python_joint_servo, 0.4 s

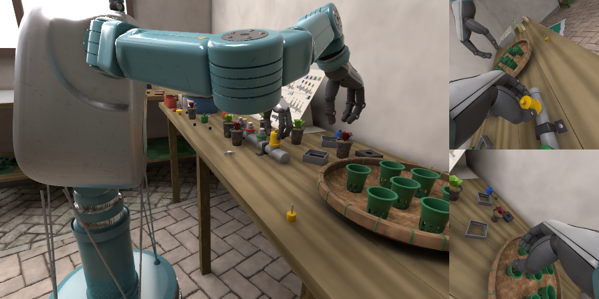R joints 89 64 -62 105 -115 76 -142, 590 -341 933, 0 0 -100, 100 0 0, 30, tips 15 24 125, 24 69 125, 6 69 125. L joints 96 1 -87 71 86 -52 -8, 539 -141 842, 1 -1 -100, -23 97 -1, 31, tips 17 -25 125, 24 -70 126, 6 -71 126. Torso joints 187. Base. Camera 102 -825 1078, 34 87 -34, 93 -36 1
right.servo_j([1.553, 1.126, -1.090, 1.832, -2.015, 1.321, -2.472])
right.gripper.move(0.030)
right.move_thumb(0.015, 0.024, 0.125)
right.move_index(0.024, 0.069, 0.125)
right.move_middle(0.006, 0.069, 0.125)
left.servo_j([1.673, 0.019, -1.525, 1.245, 1.499, -0.913, -0.142])
left.gripper.move(0.031)
left.move_thumb(0.017, -0.025, 0.125)
left.move_index(0.024, -0.070, 0.126)
left.move_middle(0.006, -0.071, 0.126)
torso.move(0.187)
base.move(0.000, 0.000, 0.000)

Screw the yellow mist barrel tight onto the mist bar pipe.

right.move_middle(0.006, 0.068, 0.125)
left.gripper.move(0.040)
left.move_thumb(0.015, -0.019, 0.125)
left.move_index(0.023, -0.075, 0.125)
left.move_middle(0.006, -0.075, 0.126)
